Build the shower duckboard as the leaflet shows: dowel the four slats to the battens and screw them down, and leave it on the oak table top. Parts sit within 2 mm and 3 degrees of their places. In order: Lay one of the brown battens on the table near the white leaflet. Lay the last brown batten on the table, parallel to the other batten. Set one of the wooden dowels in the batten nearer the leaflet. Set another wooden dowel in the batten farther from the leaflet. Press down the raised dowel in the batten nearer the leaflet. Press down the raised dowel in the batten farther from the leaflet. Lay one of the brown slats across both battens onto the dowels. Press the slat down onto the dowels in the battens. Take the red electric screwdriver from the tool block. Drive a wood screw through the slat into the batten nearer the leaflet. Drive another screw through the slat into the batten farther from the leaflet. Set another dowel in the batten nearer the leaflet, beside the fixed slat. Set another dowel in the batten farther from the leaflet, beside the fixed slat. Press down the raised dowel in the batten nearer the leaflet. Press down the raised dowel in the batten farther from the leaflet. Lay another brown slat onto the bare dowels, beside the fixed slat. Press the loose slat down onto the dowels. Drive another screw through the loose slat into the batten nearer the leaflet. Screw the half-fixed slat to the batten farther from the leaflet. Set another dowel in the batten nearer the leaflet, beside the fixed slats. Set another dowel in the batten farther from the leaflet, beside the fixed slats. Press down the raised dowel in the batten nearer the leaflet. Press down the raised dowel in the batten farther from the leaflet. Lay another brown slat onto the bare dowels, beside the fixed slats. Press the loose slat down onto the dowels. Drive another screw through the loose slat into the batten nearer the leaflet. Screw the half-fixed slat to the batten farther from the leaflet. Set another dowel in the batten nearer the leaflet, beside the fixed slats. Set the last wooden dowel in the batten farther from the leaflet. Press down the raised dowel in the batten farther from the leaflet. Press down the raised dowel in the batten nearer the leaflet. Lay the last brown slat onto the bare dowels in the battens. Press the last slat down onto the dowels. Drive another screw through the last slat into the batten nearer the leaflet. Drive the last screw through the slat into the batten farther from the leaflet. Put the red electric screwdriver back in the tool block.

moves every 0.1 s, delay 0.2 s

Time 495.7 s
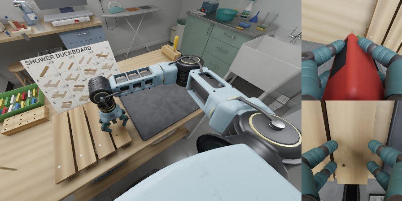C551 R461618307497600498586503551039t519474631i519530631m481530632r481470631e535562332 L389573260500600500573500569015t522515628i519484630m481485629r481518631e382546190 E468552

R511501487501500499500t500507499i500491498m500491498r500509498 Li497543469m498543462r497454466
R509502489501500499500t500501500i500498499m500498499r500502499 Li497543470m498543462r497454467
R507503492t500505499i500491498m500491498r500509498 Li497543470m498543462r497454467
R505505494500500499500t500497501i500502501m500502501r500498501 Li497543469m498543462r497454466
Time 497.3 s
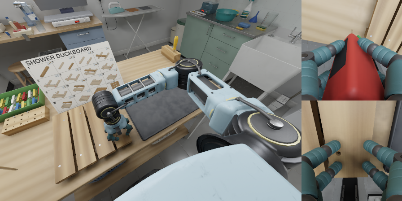C551 R466624300499600501586500551032t519477631i519524631m481524631r481477631e535565333 L388574261500600500573500569015t522515628i519484630m481485629r481518631e382546191 E468552

Rt500499501 Li497543469m498543462r497454466
Li497543469m498543462r497454466
Rt500498501r500498501 Li497543470m498543462r497454467
R502507500t500495501i500502502m500502501r500495501 Li497543470m498543462r497454467
R501498499m500503501 Li497543469m498543462r497454466
R499489502500500500500t500494501i500503502r500494501 Li497543469m498543462r497454466
R494480508501500501500i500504501 Li497543470m498543462r497454467
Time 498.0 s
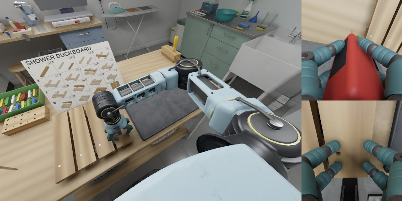C551 R466624300500600500586500551032t519476631i519524631m481525631r481475631e535564332 L388574261500600500573500569015t522515628i519484630m481485629r481518631e382546190 E468552

R487478521503500502500t500499500i500502500r500500499 Li497543470m498543462r497454467
R477485537506500504500t500502500i500500499m500500499r500502500 Li497543469m498543462r497454466
R469492552508500505500t500504499i500492498m500494499r500506499 Li497543469m498543462r497454466
R463496561509500506500t500512497i500480494m500481495r500518496 Li497543470m498543462r497454467
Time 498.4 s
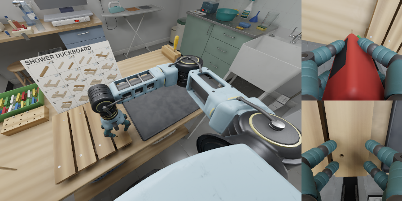C551 R463618304499600502586500551040t519471632i519527632m481527632r481472631e535562332 L389573260500600500573500569015t522515628i519484630m481485629r481518631e382546190 E468552

R461497565510500506500t500506498i500492498m500493498r500507498 Li497543470m498543462r497454467
R460498565511500506500t500499501i500505501m500504501r500498501 Li497543469m498543462r497454466
R461498561511500507500 Li497543469m498543462r497454466
R464498555510500507500t500497501m500506502 Li497543470m498543462r497454467
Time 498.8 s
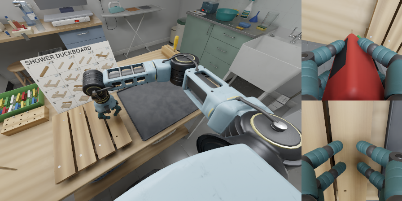C551 R447617328492599514586500551022t519479630i519517629m481518629r481481629e528559330 L389573260500600500573500569015t522515628i519484630m481485629r481518631e382546189 E468552

R470499546509500506500 Li497543470m498543462r497454467
R477501536507500504500 Li497543469m498543462r497454466
R486504523505500503500r500499500 Li497543469m498543462r497454466
R494509512 Li497543470m498543462r497454467
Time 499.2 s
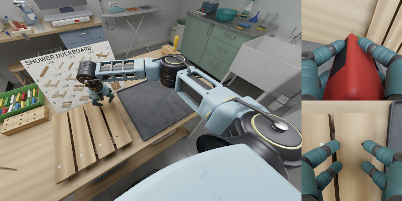C551 R436617345487597523586500551032t519476631i519524631m481524631r481477631e520559327 L389573260500600500573500569015t522515628i519484630m481485629r481518631e382546189 E468552

R499512504 Li497543470m498543462r497454467
R501512501 Li497543469m498543462r497454466
R501511499 Li497543469m498543462r497454466
R501510500 Li497543469m498543462r497454466
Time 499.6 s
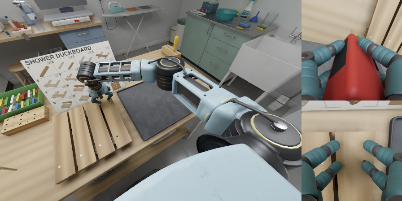C551 R433620349485596525586500551032t519476631i519524631m481524631r481476631e518560326 L389573260500600500573500569015t522515628i519484630m481485629r481518631e382546189 E468552

R501510500 Li497543470m498543462r497454467
R502511501 Li497543470m498543462r497454467
R502512501r500498501 Li497543469m498543462r497454466
Li497543469m498543462r497454466
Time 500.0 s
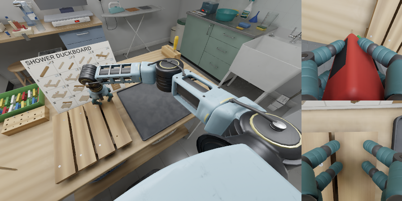C551 R433622349484596525586501551032t519476631i519524631m481524631r481478630e517561326 L389574261500600500573500569015t522515628i519484630m481485629r481518631e382546190 E468552

Rr500497502 Li497543469m498543462r497454466
R502510501 Li497543470m498543462r497454467
Rm500501500r500497503 Li497543470m498543462r497454467
Rr500496503 Li497543469m498543462r497454466
Li497543469m498543462r497454466 E507500
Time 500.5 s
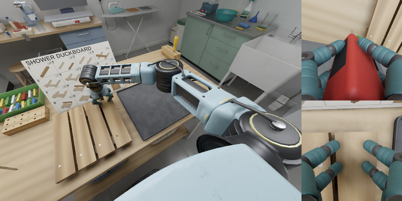C551 R433623349484596524586501551032t519476631i519524631m481524631r481477629e517562326 L389574261500600500573500569015t522515628i519484630m481485629r481518631e382546191 E468552

Rr500495504 Li497543469m498543462r497454466 E526500
Rm500501501 Li497543470m498543462r497454467 E556500
Li497543470m498543462r497454467 E589500
Rr500494504 Li497543469m498543462r497454466 E618500
Rr500493504 Li497543469m498543462r497454466 E639500
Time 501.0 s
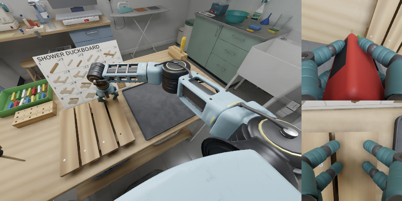C551 R449623358487596526592502539032t519476631i519524631m481524631r481478630e530562323 L394574276500600500582500558015t522515628i519484630m481485629r481518631e377546208 E476552

Li497543469m498543462r497454466 E651500
Rr500492504 Li497543469m498543462r497454466 E653500
Li497543470m498543462r497454467 E644500
Rr500491504 Li497543469m498543462r497454466 E624500
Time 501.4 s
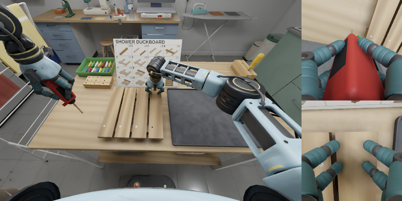C551 R529622365504596529598502480032t519476631i519524631m481524631r481478631e577562292 L438573329500600500600500502015t522515628i519484630m481485629r481518631e386546281 E510552

Li497543469m498543462r497454466 E596500
Rm500499499r500490503 Li497543469m498543462r497454466 E561500
Li497543469m498543462r497454466
Rr500490503 Li497543469m498543462r497454466
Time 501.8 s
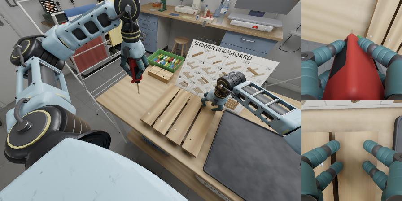C551 R592622333517596523575502434032t519476631i519524631m481525631r481478631e597562246 L495573348500600500588500452015t522515628i519484630m481485629r481518631e426546332 E540552

Rr500490503 Li497543469m498543462r497454466
Rr500489503 Li497543469m498543462r497454466
Li497543469m498543462r497454466
Li497543469m498543462r497454466
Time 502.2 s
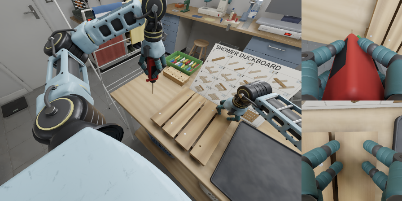C551 R599622327519596522571502429032t519476631i519524631m481524631r481477631e598562239 L503573348500600500584500446015t522515628i519484630m481485629r481518631e433546337 E544552

Rt500498500i500502500m500503500r500487503 Li497543469m498543462r497454466
R500504499r500486503 Li497543469m498543462r497454466
R499495499r500485503 Li497543469m498543462r497454466
R500484495r500485503 Li497543469m498543462r497454466
R501474488499500499500r500489502 Li497543469m498543462r497454466
R504466471499502501500r500504498 Li497543469m498543462r497454466
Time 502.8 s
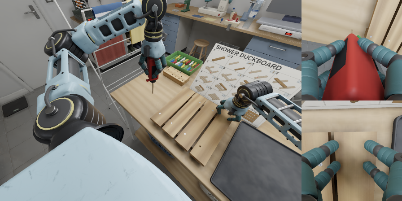C551 R599621326520596521571501429036t519474631i519526631m481526631r481466633e597560238 L503573348500600500584500446015t522515628i519484630m481485629r481518631e432546336 E544552

R507464454497503503500r500509497 Li497543469m498543462r497454466
R511464441496504504500r500509498 Li497543469m498543462r497454466
R514465435495504505500 Li497543469m498543462r497454466
R515473431494504506500 Li497543469m498543462r497454466
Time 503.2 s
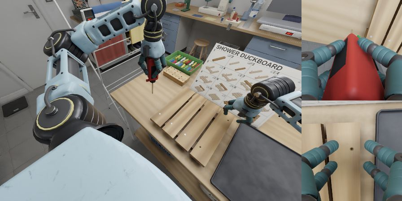C551 R601609313518597519569501427036t519474631i519526631m481526631r481471631e606555227 L502573347500600500584500446015t522515628i519484630m481485629r481518631e432546336 E544552

R515480428494504506500 Li497543469m498543462r497454466
R514489425494505506500 Li497543469m498543462r497454466
R514495423494505506500 Li497543469m498543462r498454466
R515499422494505506500 Li497543469m498543462r498454466
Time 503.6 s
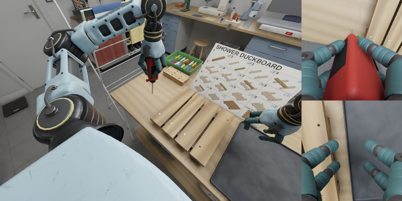C551 R605601292514598514565501424036t519474631i519526631m481526631r481473631e612553212 L502573347500600500584500446015t522515628i519484630m481485629r481518631e432546336 E544552

R515500423494504507500 Li497543469m498543462r498454466
R515500424494504507500 Li497543469m498543462r498454466
R514500425494504506500 Li497543469m498543462r498454466
R513500431495504505500 Li497543469m498543462r498454466
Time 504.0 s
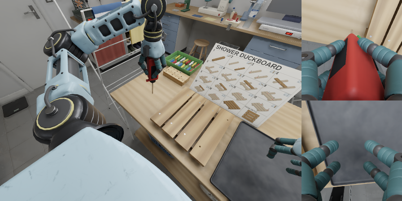C551 R611601262507600507561501421036t519474631i519526631m481526631r481473631e614553182 L502573347500600500584500446015t522515628i519484630m481485629r481518631e432546337 E544552

R511500439495504505500 Li497543469m498543462r498454466
R509500453496503504500 Li497543469m498543462r498454466
R506500466497502503500 Li497543469m498543462r498454466
R504500480498501502500 Li497543469m498543462r498454466
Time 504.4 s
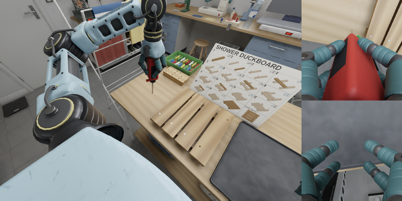C551 R616601241502600502557501418036t519474631i519526631m481526631r481474631e609552164 L502573348500600500584500446015t522515628i519484630m481485629r481518631e432546337 E544552

R501500490 Li497543469m498543462r498454466
R500499496 Li497543469m498543462r498454466
Li497543469m498543462r498454466
Li497543469m498543462r498454466
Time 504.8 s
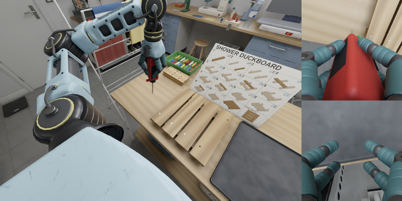C551 R617601236500600501556501417036t519474631i519526631m481526631r481474631e607552160 L502573348500600500584500446015t522515628i519484630m481485629r481518631e432546337 E544552

Li497543469m498543462r498454466
Li497543469m498543462r498454466
R499500499 Li497543469m498543462r498454466
Li497543469m498543462r498454466
Li497543469m498543462r498454466
R499500499 Li497543469m498543462r498454466
Li497543469m498543462r498454466
Li497543469m498543462r498454466
Li497543469m498543462r498454466
Li497543469m498543462r498454466 B500501499
Li497543469m498543462r498454466 B499504492
Li497543469m498543462r498454466 B497509481
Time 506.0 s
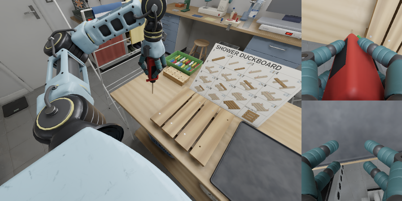C551 R616601236500600500556500417036t519474631i519526631m481526631r481474631e607552160 L502573348500600500584500446015t522515628i519484630m481485629r481518631e432546337 E544552

Li497543469m498543462r498454466 B495514469
Li497543469m498543462r498454466 B494520458
Li497543469m498543462r498454466 B493525448
Li497543469m498543462r498454466 B492529439
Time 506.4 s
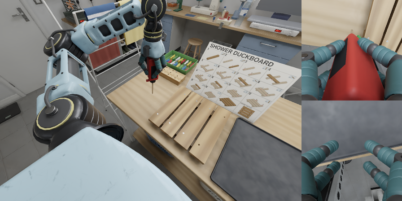C551 R616601236500600500556501417036t519474631i519526631m481526631r481474631e606552160 L502573348500600500584500446015t522515628i519484630m481485629r481518631e431546337 E544552

Li497543469m498543462r498454466 B492532432
Li497543469m498543462r498454466 B491535427
Li497543469m498543462r498454466 B491536424
Li497543469m498543462r498454466 B491537422
